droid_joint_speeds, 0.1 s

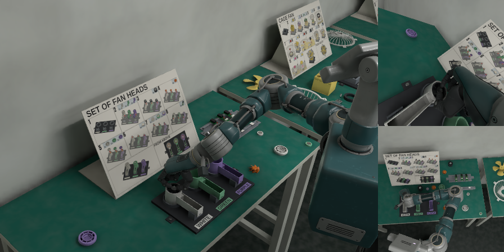R joints 75 46 -94 120 34 -69 76, 511 -63 56, 5 1 -100, 98 17 5, 6, tips 19 32 107, 19 60 108, 6 44 65, -10 42 58, -21 41 53. Torso joints 661. Base. Camera 150 927 1035, 26 -78 -57, -93 -36 7

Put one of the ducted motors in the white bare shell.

[0.00, 0.00, 0.00, 0.00, 0.00, 0.00, 0.00, 1.00, 0.000, 0.000, 0.000, 0.000, 0.000, 0.000, 0.000, 0.000, 0.000, 0.000, 0.000, 0.000, 0.000, 0.000, 0.000, 0.000, 0.000, 0.000, 0.00]
